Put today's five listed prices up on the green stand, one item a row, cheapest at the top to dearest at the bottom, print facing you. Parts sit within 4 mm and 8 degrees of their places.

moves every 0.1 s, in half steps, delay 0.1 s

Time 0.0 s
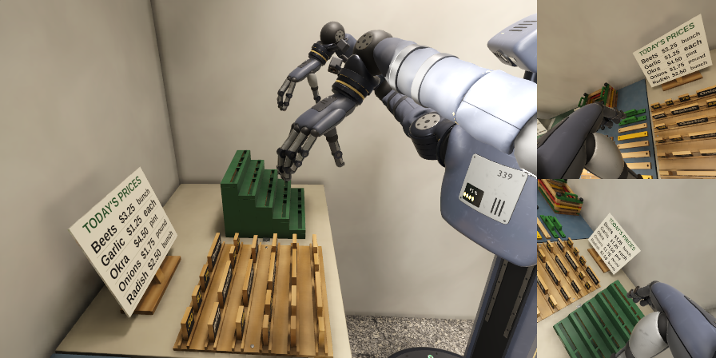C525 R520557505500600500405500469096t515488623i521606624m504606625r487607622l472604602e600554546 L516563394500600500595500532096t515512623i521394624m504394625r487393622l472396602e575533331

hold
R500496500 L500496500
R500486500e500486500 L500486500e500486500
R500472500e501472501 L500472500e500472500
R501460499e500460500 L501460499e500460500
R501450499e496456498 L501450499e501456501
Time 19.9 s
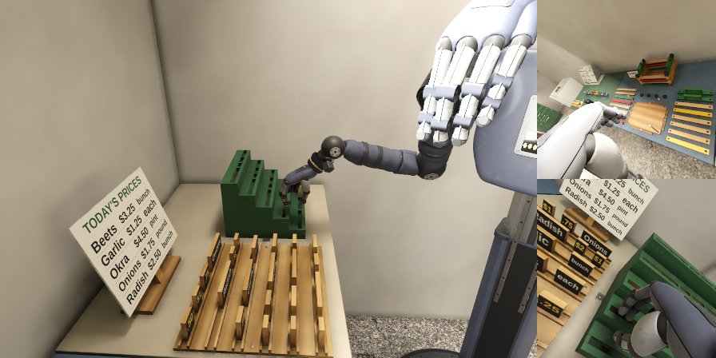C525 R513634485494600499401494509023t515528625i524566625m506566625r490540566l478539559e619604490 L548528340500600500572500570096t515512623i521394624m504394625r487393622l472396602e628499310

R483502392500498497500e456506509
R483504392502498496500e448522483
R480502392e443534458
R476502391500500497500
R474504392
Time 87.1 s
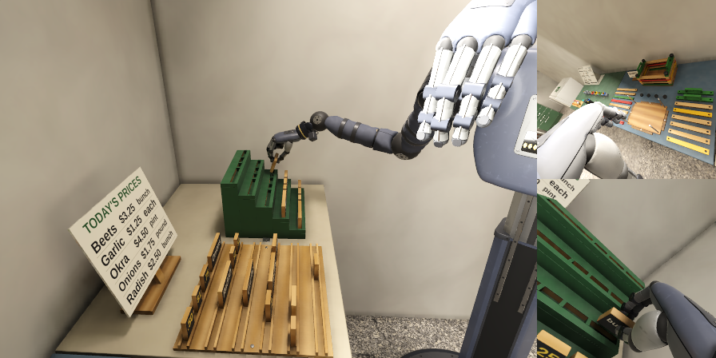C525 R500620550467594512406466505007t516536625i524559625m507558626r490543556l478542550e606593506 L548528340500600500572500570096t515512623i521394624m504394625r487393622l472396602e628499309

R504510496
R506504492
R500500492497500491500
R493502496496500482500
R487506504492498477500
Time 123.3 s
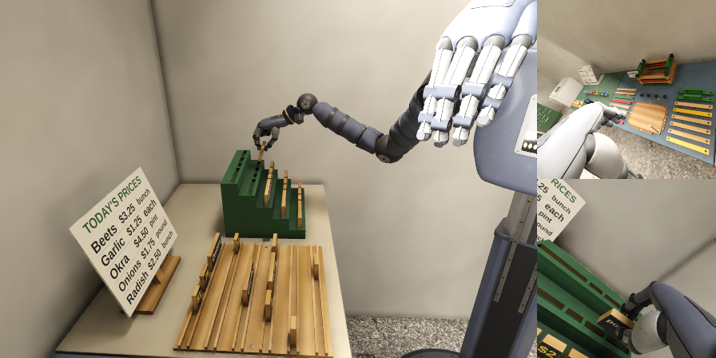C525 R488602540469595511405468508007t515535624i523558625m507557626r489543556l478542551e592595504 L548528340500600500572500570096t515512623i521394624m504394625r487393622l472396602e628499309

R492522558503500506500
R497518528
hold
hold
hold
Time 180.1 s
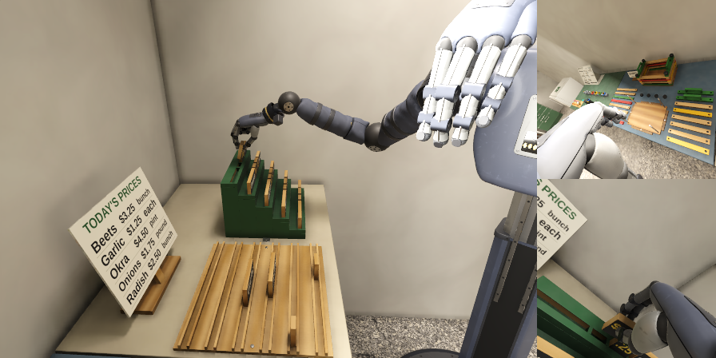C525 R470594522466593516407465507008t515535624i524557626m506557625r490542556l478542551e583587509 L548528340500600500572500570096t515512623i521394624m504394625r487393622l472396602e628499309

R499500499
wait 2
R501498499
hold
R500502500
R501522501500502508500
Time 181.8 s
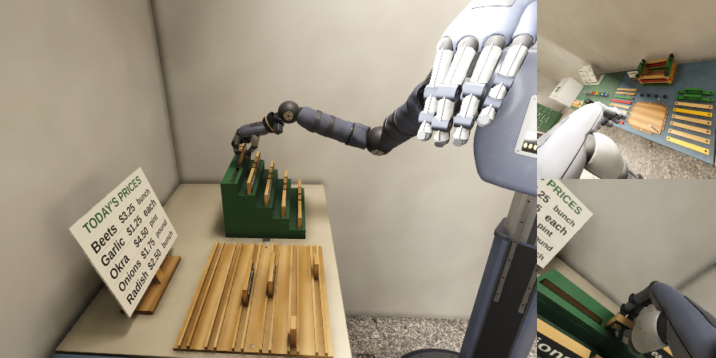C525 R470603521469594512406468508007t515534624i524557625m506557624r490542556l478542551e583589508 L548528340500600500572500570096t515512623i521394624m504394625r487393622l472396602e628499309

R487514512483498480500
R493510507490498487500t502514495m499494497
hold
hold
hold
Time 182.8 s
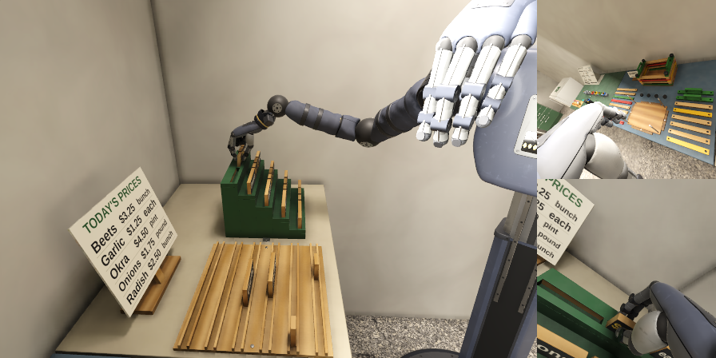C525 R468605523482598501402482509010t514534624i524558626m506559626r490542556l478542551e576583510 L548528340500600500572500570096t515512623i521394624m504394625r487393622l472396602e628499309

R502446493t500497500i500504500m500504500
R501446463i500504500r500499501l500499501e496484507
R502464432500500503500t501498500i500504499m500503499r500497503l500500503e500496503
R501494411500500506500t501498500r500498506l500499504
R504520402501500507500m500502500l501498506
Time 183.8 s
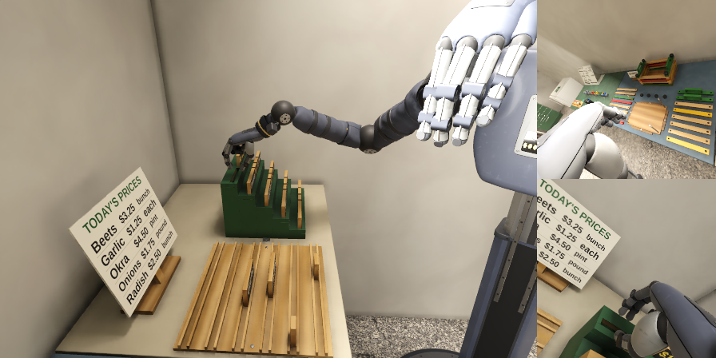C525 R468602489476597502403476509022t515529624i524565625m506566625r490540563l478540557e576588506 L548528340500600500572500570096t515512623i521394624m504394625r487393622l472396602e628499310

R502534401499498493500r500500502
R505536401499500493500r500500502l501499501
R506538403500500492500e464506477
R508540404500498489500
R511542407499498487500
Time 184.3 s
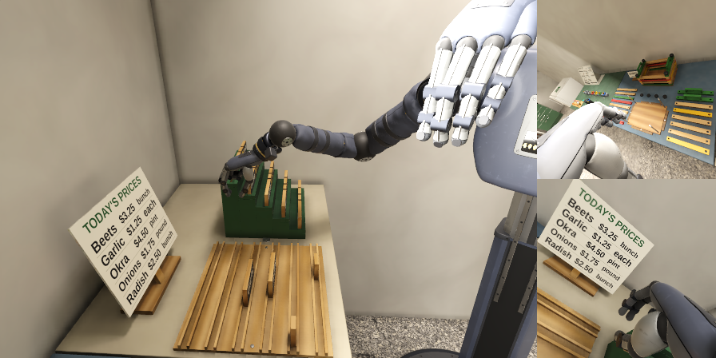C525 R469612462482598502402482509022t515529624i524565625m506566625r490540566l479539560e568591500 L548528340500600500572500570096t515512623i521394624m504394625r487393622l472396602e628499310

R513546410497500486500
R516550410499500484500
R520552414499498484500
R523556417497498486500
R526560420499500490500
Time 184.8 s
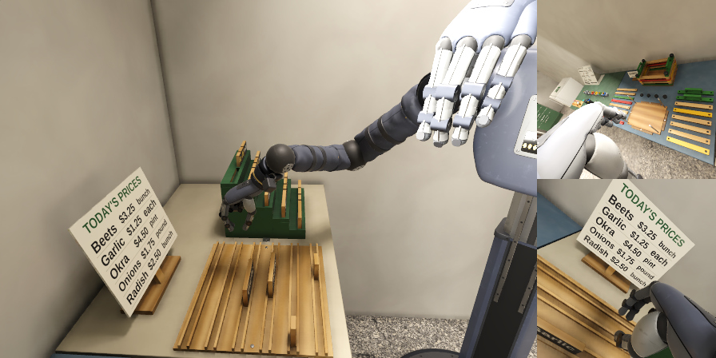C525 R473625438495600501400495508022t515529624i524565625m506566625r490540566l479539560e559595489 L548528340500600500572500570096t515512623i521394624m504394625r487393622l472396602e628499310

R527560424499500496500
R523556443
R514550465
R506530483
hold
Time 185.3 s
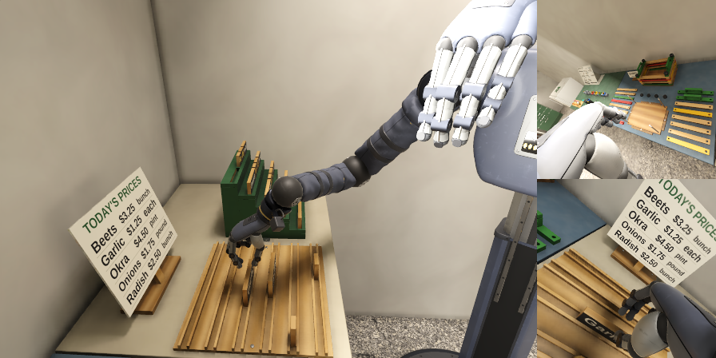C525 R479640420500600500400500508022t515529624i524565625m506566625r490540566l479539560e559603477 L548528340500600500572500570096t515512623i521394624m504394625r487393622l472396602e628499310

hold
hold
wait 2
R501500501
hold
hold
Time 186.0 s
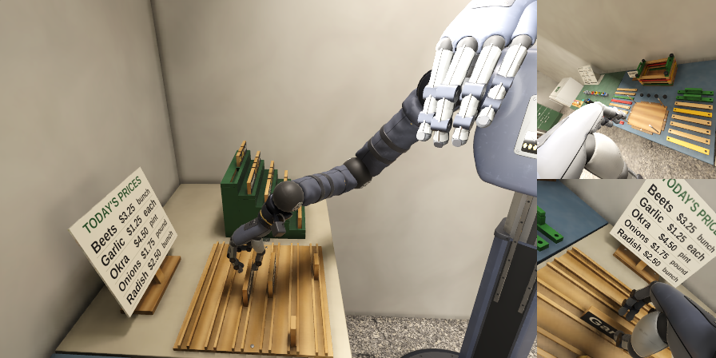C525 R479642420500600500400500508022t515529624i524565625m506566625r490540566l479539560e559604477 L548528340500600500572500570096t515512623i521394624m504394625r487393622l472396602e628499310

hold
R500522503
R500544503t500503500i500497500m500496500
R500546503t500504500i500496500m500495500
R499530501m500495500
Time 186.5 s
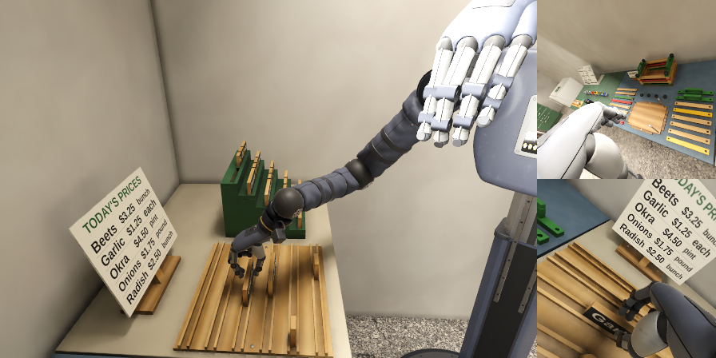C525 R479648420500600500400500507019t515530624i524564625m506564625r490540566l479539560e561605476 L548528340500600500572500570096t515512623i521394624m504394625r487393622l472396602e628499310

R500514500t500504500i499496500m500495500
Rt500503500i499496500m500495500
Rt500503500i500496500m500495500
Rt500499500i500496500m500499499
Ri500496500m500500499
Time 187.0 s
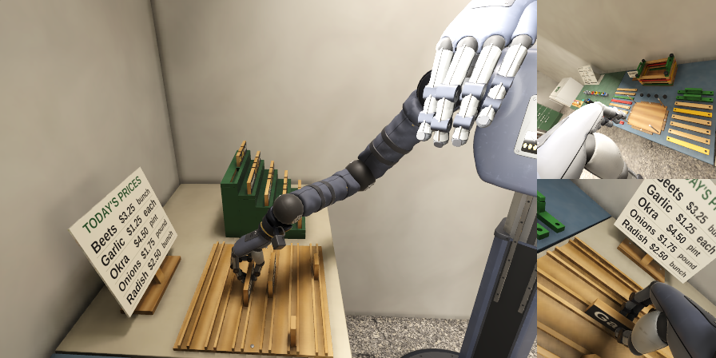C525 R479650420500600500400500508010t515533624i524558625m507558626r490540566l479539560e562605476 L548528340500600500572500570096t515512623i521394624m504394625r487393622l472396602e628499310

Rt500502500i499500500m500498499
R500496500t501508498i499499499m500495499r500500499l500500499
R500472500t501514496i499497498m499493498r500500497l500500497e490490507
R500444500t501516495i499494498m499492497e483484511
R500418500m499492496r500500497e477480511
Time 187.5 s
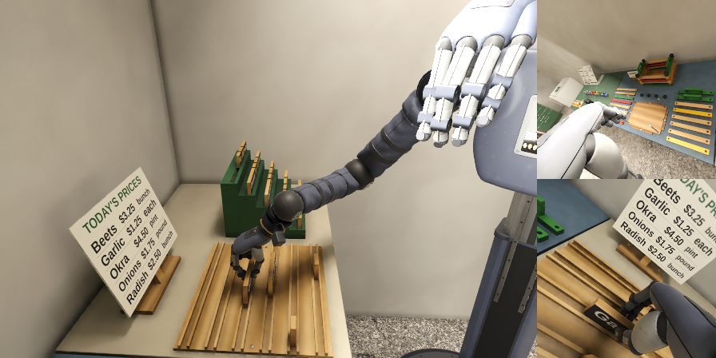C525 R479647420500600500400500508008t515534624i523558625m506557626r490540564l479539558e561605476 L548528340500600500572500570096t515512623i521394624m504394625r487393622l472396602e628499310

R500402506t501514496i499493498r500500497l501501497
R497400523t501513496
R493408542r500500497
R493418562r500500497l500500498
R491428575
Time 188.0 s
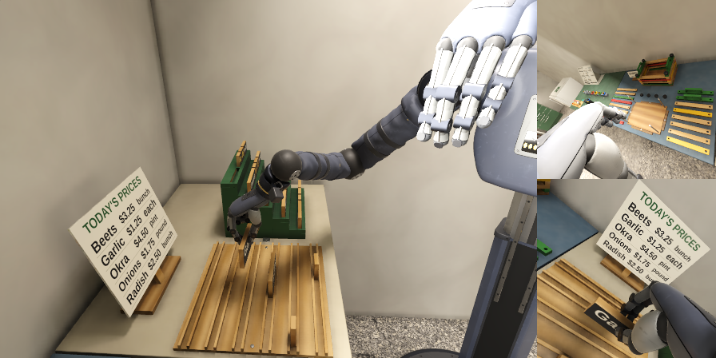C525 R478622427500600500400500508008t515535624i523557625m506556625r490540560l479540555e555598482 L548528340500600500572500570096t515512623i521394624m504394625r487393622l472396602e628499309

R488432580i499494498r500501497l500500498
R488434580
R488436583
R488440586t500513496r499501499l500501499
R488446589503500503500
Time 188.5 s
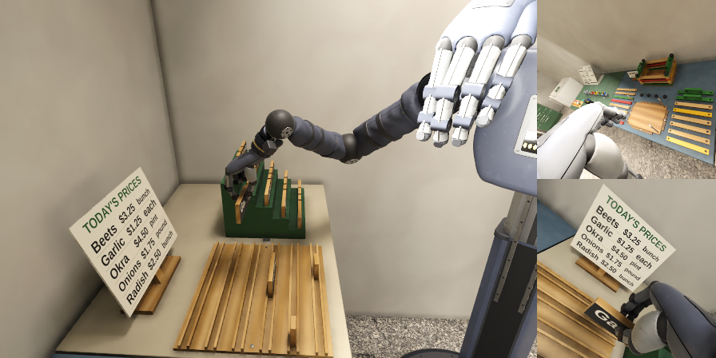C525 R475604449500600500400500507008t515535624i523557625m506556625r490541557l479540552e556590493 L548528340500600500572500570096t515512623i521394624m504394625r487393622l472396602e628499309

R489452590504500510500
R491460595505502517500r500502499l500501499
R491468597507502524500
R491476600508502528500
R492484602509502530500
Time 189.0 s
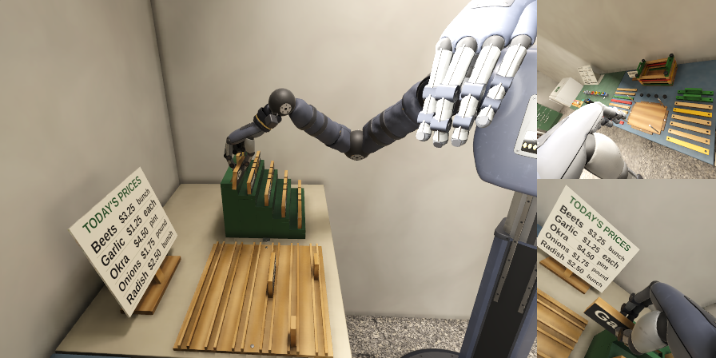C525 R472593475485599504401485508008t515535624i523557625m506556625r490543556l478542551e564590499 L548528340500600500572500570096t515512623i521394624m504394625r487393622l472396602e628499309

R491492600509502527500e555518511
R491498597507500521500
R491510578504500516500
R493520554
R498516527
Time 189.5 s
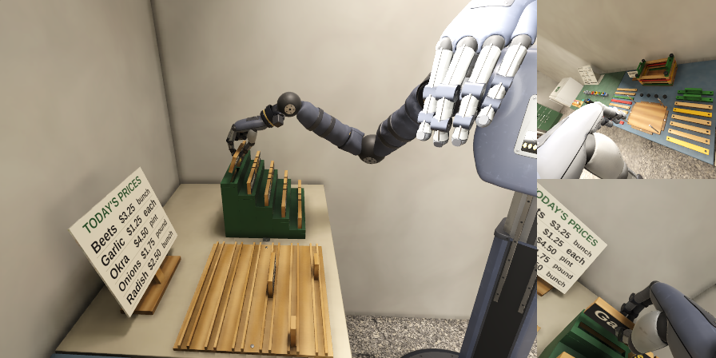C525 R469593499466594509406466507008t515535624i523557625m506556625r490543556l478542551e577594501 L548528341500600500572500570096t515512623i521394624m504394625r487393622l472396602e628499309

R498504507501500501500
hold
hold
hold
hold
R500522500503498497500
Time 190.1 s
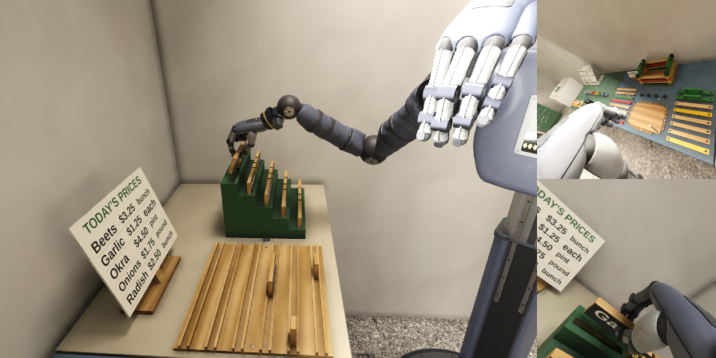C525 R469594501466593510407465507008t515535624i523557625m506556625r490543556l478542551e578595501 L548528340500600500572500570096t515512623i521394624m504394625r487393622l472396602e628499309

R500540500506496497500
R501538501
R503524500501498499500
R504512496
R506504492500500497500
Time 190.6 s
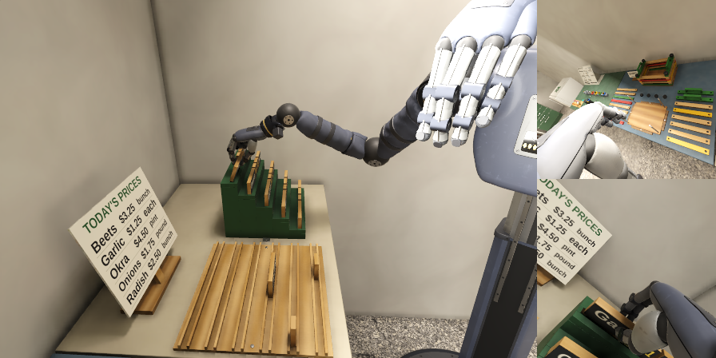C525 R469601501467594511406467504008t515535624i523557625m506556625r490543556l478542551e580596500 L548528340500600500572500570096t515512623i521394624m504394625r487393622l472396602e628499309

R500500492499500490500t499513496m499492496
R493502496496500482500
R487506501493498479500
R484510504491498479500
R484514507489498477500
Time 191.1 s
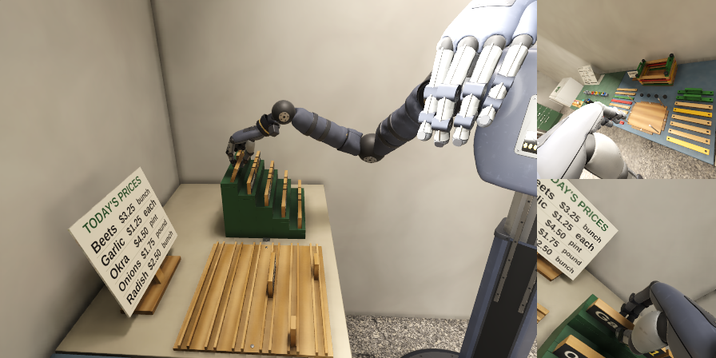C525 R468602500478597509403477504008t514534624i523557625m505556625r490543556l478542551e576593502 L548528340500600500572500570096t515512623i521394624m504394625r487393622l472396602e628499309

R484514507491500479500
R493510504496500487500
hold
hold
R501502501
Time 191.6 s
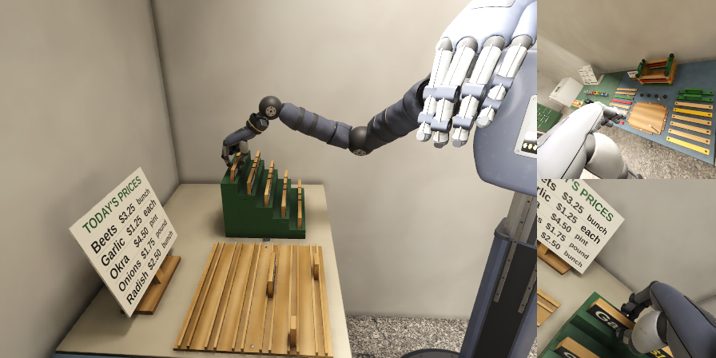C525 R466605501491600503400491504008t514534624i523557625m505556625r490543556l478542551e568587503 L548528340500600500572500570096t515512623i521394624m504394625r487393622l472396602e628499309

Rt501510497i500496499m500494498
Rt500503499i500499499m500498499
Rt500499500i500501500m500501500
R503500500t500498500i499502500m500502500
R503494500t500497500i500503500m500503500
R503470500t500495500i500504500m500504500
R503444494t500497500
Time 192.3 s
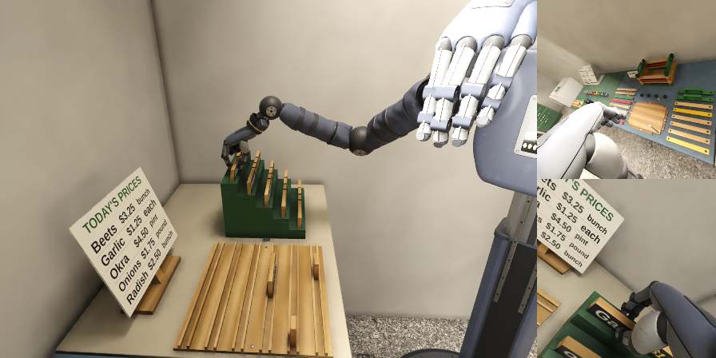C525 R466605501491600503400491504012t514532624i523560625m506559626r490543556l478542551e569588504 L548528340500600500572500570096t515512623i521394624m504394625r487393622l472396602e628499309

R512430472499500499500t500498500m500503500r500500501l500500501
R524434447t501500500i500501500r500498504l500498504
R534456423500500497500i500501500r500499503l500499503e496490504
R540480409500502494500t501497500i500504500m501504500r500498506l501498505
R545494405499502493500t501489500i500512500m501512500r500499505l500500503
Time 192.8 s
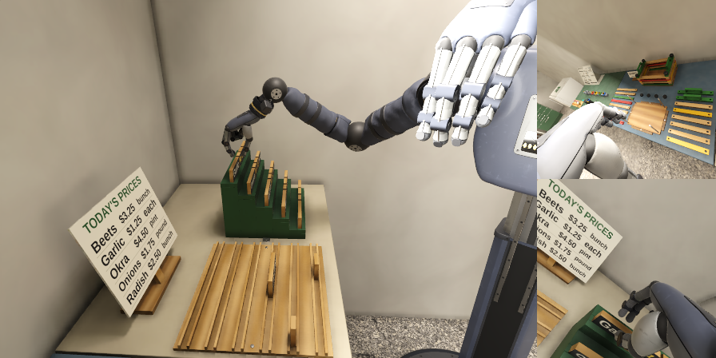C525 R471590491492600502400492505019t514529624i523563625m506563625r490541559l478540554e566584505 L548528340500600500572500570096t515512623i521394624m504394625r487393622l472396602e628499310

R545496405496502493500t500485500i500515500m501516500r500500504l500500503
R545498402496502493500t500488500r500500502l500500502
R543498403497502491500r500500502
R543498403499502493500l501500501e473486495
R543496406r500500502l501500501e470482495
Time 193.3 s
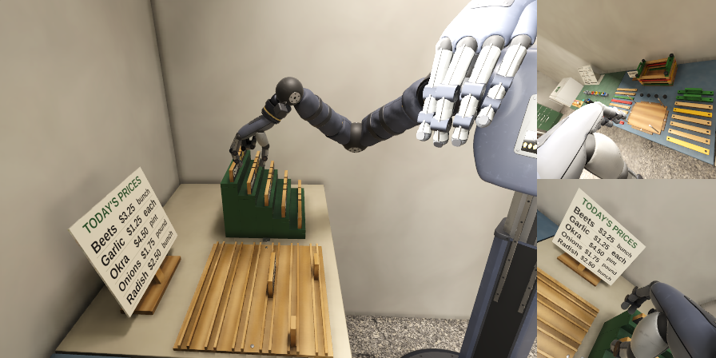C525 R483589465498600501400498507049t515515624i523578625m507579626r490541564l478540558e563584503 L548528340500600500572500570096t515512623i521394624m504394625r487393622l472396602e628499309

R537498420e472484494
R528498440499500499500
R516498468l500499501
hold
R500500500
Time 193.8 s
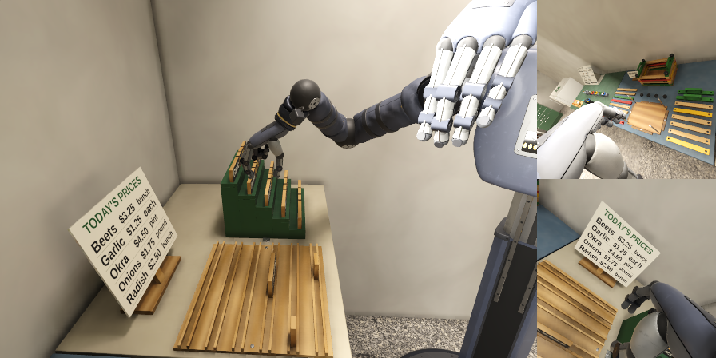C525 R491588446500600501400500508050t515514624i523579625m507580626r490541566l479540559e556580501 L548528340500600500572500570096t515512623i521394624m504394625r487393622l472396602e628499309

hold
hold
hold
hold
hold
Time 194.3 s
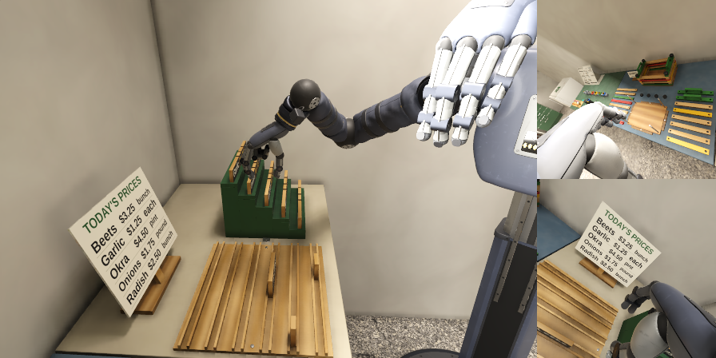C525 R491588446500600500400500508050t515514624i523579625m507580626r490541566l479539560e556580501 L548528340500600500572500570096t515512623i521394624m504394625r487393622l472396602e628499309

hold
hold
hold
hold
hold
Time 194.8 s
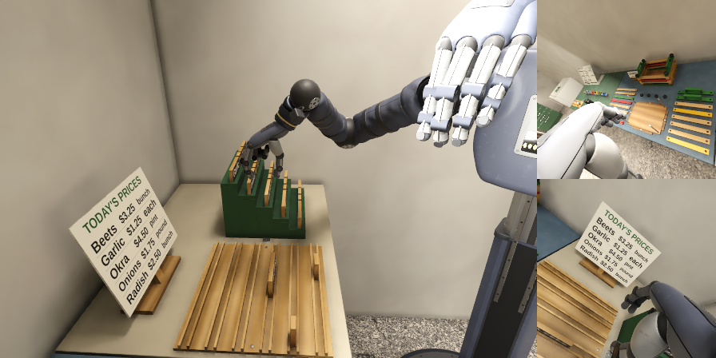C525 R491588446500600500400500508050t515514624i523579625m507580626r490541566l479539560e556580501 L548528340500600500572500570096t515512623i521394624m504394625r487393622l472396602e628499309

done
